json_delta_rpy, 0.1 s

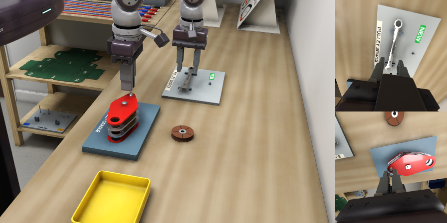R 391 36 104, -1 0 -100, 11 -99 0, 12. L 483 271 67, -1 0 -100, 99 10 -1, 38. Base. Camera 725 -704 517, -25 82 -52, 95 32 4

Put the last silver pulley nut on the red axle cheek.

{"right": {"position": {"x": 3.9, "y": -0.1, "z": -1.9}, "grip": 0.00}}
